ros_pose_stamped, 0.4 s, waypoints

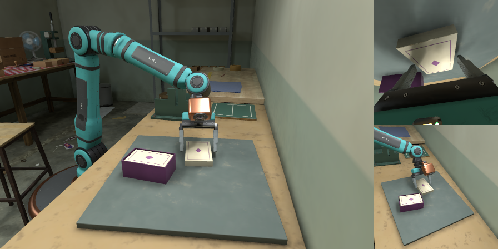R 657 -352 46, 5 -57 -82, 100 8 0, 101. Camera 699 -1070 421, -10 92 -37, 99 11 0
pose: {position: {x: 0.6574, y: -0.3515, z: 0.0455}, orientation: {x: 0.647, y: 0.700, z: -0.204, w: 0.222}}
gripper: {position: 0.1012}

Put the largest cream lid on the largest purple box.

pose: {position: {x: 0.6574, y: -0.3512, z: 0.0459}, orientation: {x: 0.647, y: 0.701, z: -0.204, w: 0.223}}
gripper: {position: 0.0982}
